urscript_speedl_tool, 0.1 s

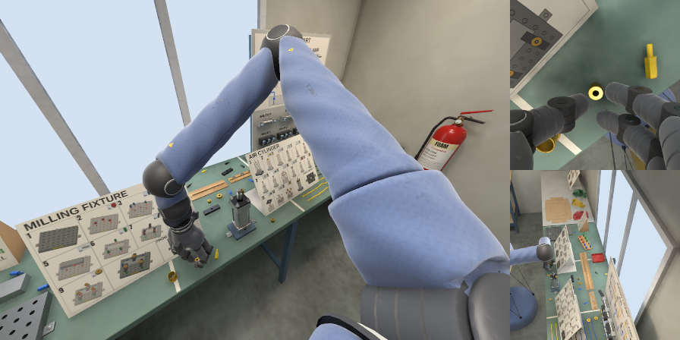R -211 597 320, 0 100 0, 98 0 -18, 11, tips 0 -17 176, 15 20 179, -15 12 175. Base. Camera 634, 0 57 82, 100 0 0

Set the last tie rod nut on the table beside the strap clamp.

speedl(in_tool([0.022, 0.022, -0.203, 0.00, -0.02, -0.08]), a=5)
rq_move(192)
set_thumb([0.000, -0.042, -0.010])
set_index([0.000, 0.022, -0.010])
set_middle([0.000, 0.056, 0.002])
set_base([0.000, 0.000, 0.00])
